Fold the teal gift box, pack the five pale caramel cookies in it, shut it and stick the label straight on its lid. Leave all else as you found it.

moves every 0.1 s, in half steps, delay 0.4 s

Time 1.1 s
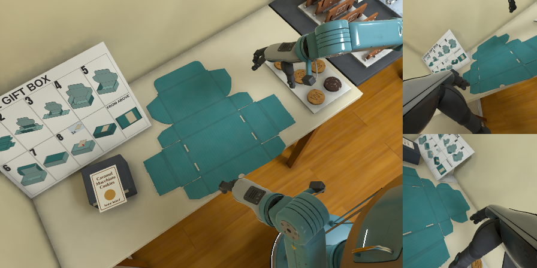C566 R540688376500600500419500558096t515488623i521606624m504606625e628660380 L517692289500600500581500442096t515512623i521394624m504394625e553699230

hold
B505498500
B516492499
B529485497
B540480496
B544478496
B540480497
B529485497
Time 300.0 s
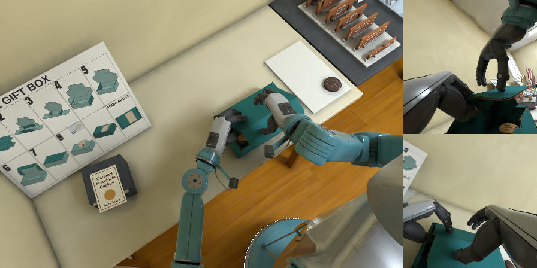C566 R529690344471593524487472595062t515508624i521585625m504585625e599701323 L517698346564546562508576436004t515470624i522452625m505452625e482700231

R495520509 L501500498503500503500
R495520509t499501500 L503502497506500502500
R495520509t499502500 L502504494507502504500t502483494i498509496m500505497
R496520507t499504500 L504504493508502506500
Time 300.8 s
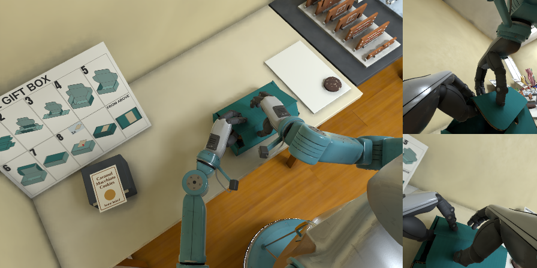C566 R528698347471593523487472595066t515505624i521585625m504585625e604703321 L517700346562545564506579439004t513471624i522453624m504452625e486702231

Rt501509501 L503500497
Rt501510501
Rt501511501 L503498497
hold
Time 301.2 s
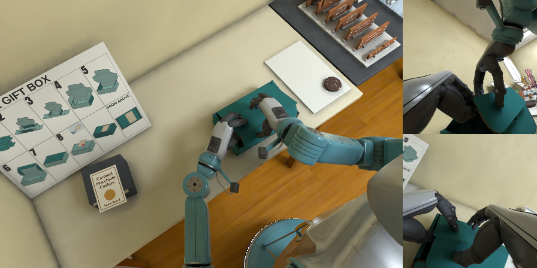C566 R527700347471593523486473595066t514504624i521585625m504585625e605703321 L518701346561543566504582443004t513471624i522453624m504452625e490704230

Rt502511500
Lt504482495m501506497
hold
Rt502510500
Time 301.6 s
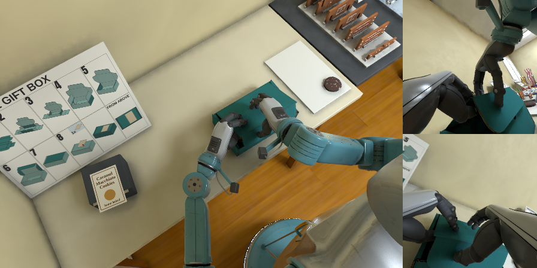C566 R527700347471593523486473595064t514506624i521585625m504585625e605703321 L518701346561543567503582443004t513471624i522453624m504452625e490704230

hold
Lm500505498
R499498504 L501496498497502497500
R498492506 L500492500494502495500
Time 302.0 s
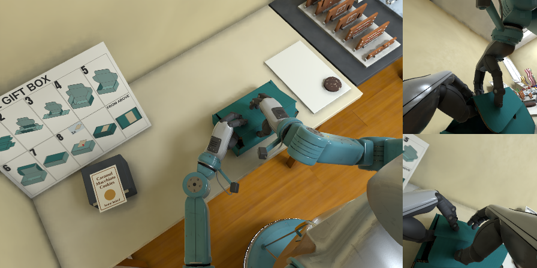C566 R527700347471593523486473595062t514508624i521585625m504585625e605703321 L518701346561543567503582443004t514471624i522453625m505452625e490704230

R496488507t502510500 L500490503491502495500
R496486507t502509500 L500488503488502493500
R496486507 L499488502488500493500
R495488509 L499490502489500494500
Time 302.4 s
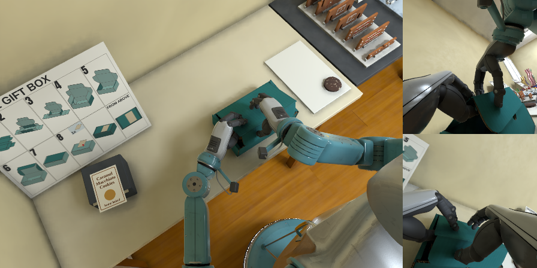C566 R527700347471593523486473595062t515508624i521585625m504585625e605703321 L517700346561544566504582442004t514471624i522453625m505452625e490704231

R495492512 L500492500491502495500
R495500512 L501494498
R495504509t503508500
R495506509t503507500
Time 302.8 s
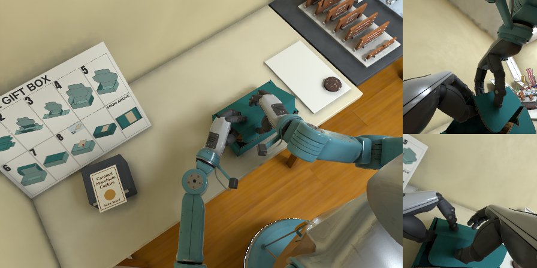C566 R527697348471593523486473595061t515509624i521585625m504585625e603702322 L517699347563546563508577436004t514471624i522453625m505452625e484701231

R495506509
R496506507
R496504507 L504498498t505482495
Rt502506500
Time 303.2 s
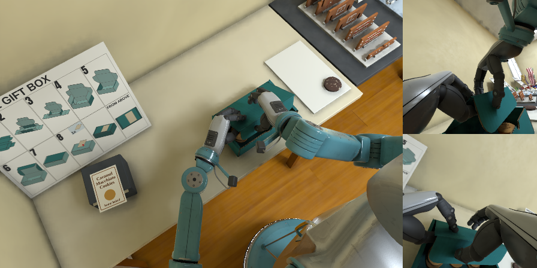C566 R526696349471593523486473595060t515510624i521585625m504585625e602702322 L516698347564547561509575434004t514471624i522453625m505452625e481699232

hold
R499504504
hold
R500506503 L505500494501502498500
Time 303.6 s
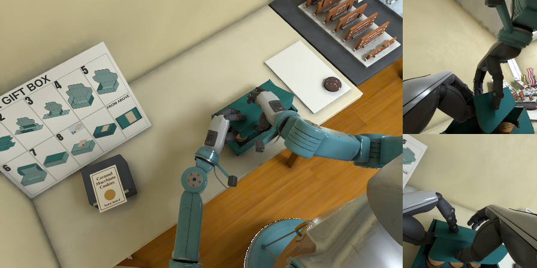C566 R526697350471593523486473595061t515509624i521585625m504585625e602702322 L516698347564547562509575434004t514471624i522453625m505452625e481699232

R500510503 L506504492506502502500
R502516501 L508506491509502505500
R503518500t503507500 L510506490511502506500
R501518498e512504502 L510508490509502508500
R500518500 L508508491509502508500
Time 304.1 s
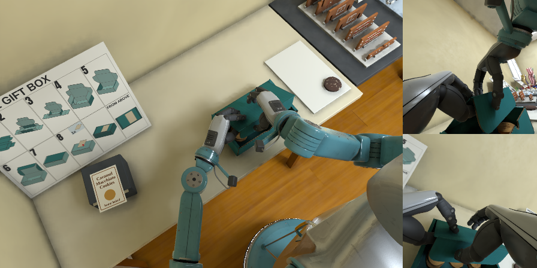C566 R526697350471593523486473595062t515508624i521585625m504585625e602702322 L516698347564546562509575435004t514471624i522453625m505452625e482699232

R502516501 L508508491511502506500
R502516501 L508510491511500506500
R500512500 L506508492509500505500
R500510500 L505506494505502504500
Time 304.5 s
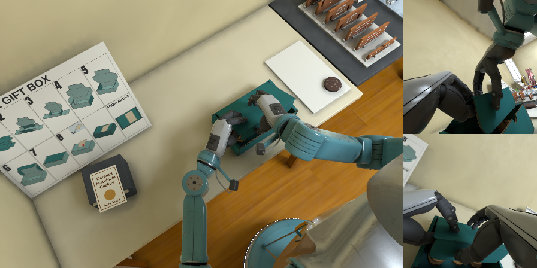C566 R526700349471593522486473595062t515508624i521585625m504585625e604703322 L517700346562544565506580440004t514471624i522453625m505452625e488703231

R500508500 L507504495503502503500
Rt502507501
hold
hold
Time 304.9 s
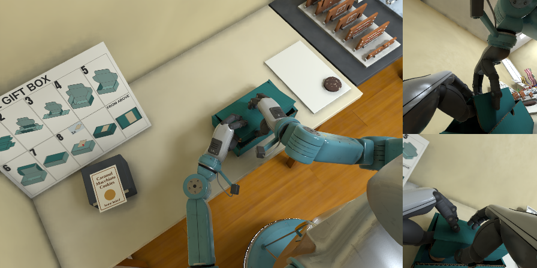C566 R527703349471593523486473595062t515508624i521585625m504585625e606704321 L518702345559542569502584447004t515471624i522453625m505452625e494706230

Re501490524
Re503474559
R499500504e502460579
Rt503505500e499452582
